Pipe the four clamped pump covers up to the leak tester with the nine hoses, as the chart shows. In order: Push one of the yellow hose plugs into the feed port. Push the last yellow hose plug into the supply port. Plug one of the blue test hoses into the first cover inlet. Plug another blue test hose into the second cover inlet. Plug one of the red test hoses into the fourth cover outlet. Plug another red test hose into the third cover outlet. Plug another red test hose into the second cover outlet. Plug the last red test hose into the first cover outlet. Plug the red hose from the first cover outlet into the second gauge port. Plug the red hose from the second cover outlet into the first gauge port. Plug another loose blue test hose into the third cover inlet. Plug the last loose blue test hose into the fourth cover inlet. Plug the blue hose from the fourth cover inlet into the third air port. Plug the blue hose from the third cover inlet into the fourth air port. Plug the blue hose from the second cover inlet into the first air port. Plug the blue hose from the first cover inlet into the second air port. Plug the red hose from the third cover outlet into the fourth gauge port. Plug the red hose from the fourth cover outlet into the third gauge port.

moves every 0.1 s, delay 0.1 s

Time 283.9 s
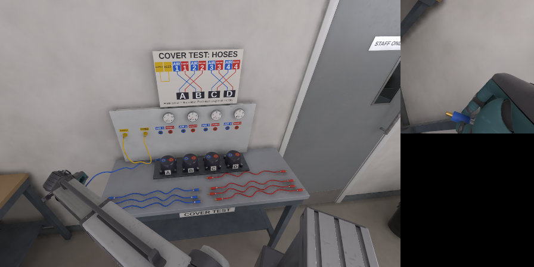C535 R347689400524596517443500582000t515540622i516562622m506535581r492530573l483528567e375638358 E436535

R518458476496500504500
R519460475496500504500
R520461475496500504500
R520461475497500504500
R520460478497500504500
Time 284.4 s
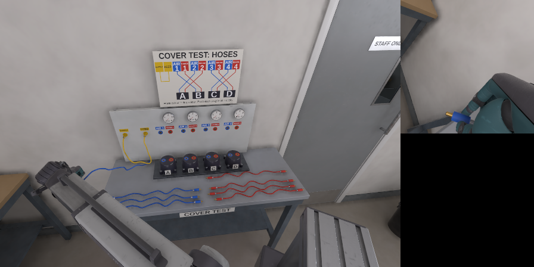C535 R357665386515598510444500583000t515540622i516562622m506535581r492530573l483528567e388618348 E436535

R519459483498500503500
R517460491499499502500
R515461499500498501500
R514461505501498500500
R513461508502498499500
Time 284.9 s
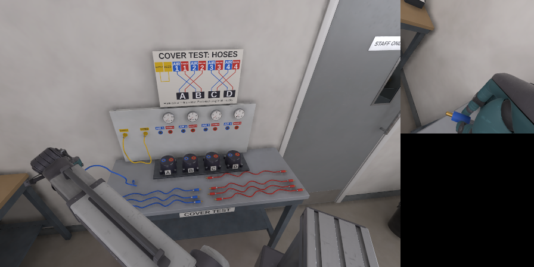C535 R366644380510599509442498581000t515540622i516562622m506535581r492530573l483528567e400601341 E436535

R512462510502498499500
R511464513501498499500
R507468515501499498500
R505473516501499498500
R503477516501499498500
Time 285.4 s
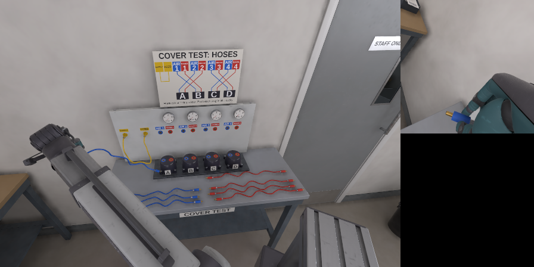C535 R372625385512599512439498579000t515540622i516562622m506534581r492530573l483528567e405585345 E436535

R502478517501499498500
R501479519500500498500
R501479519500500497500
R500483517
R500486514500499498500
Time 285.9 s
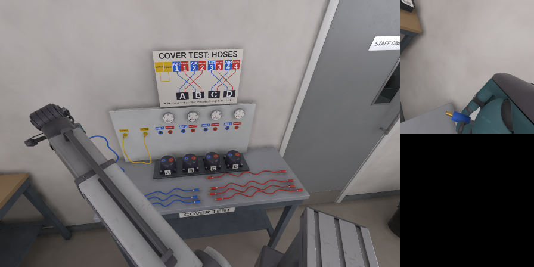C535 R373613394515598512438500579000t515540622i516562622m506534581r492530573l483528567e404574353 E436535

R500492508
R500497503
R500500500501500500500
hold
hold
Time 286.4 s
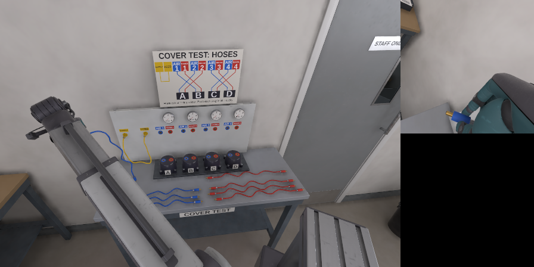C535 R374610397516598513438500578000t515540622i516562622m506534581r492530573l483528567e404570357 E436535

hold
hold
R499501501
hold
R499500501
